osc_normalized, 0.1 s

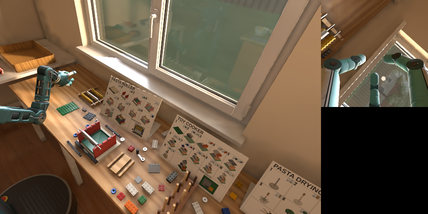R 626 275 216, 83 48 -29, 17 28 94, 43, tips 0 -29 152, 26 15 152, -26 15 151. Base. Camera 128 -872 918, 63 43 -64, 63 -77 10

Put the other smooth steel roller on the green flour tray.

[0.027, -0.026, -0.040, -0.149, -0.022, 0.189, 0.57, 0.000, 0.038, -0.014, -0.050, -0.031, -0.016, 0.047, -0.031, -0.016, 0.000, 0.000, 0.000]
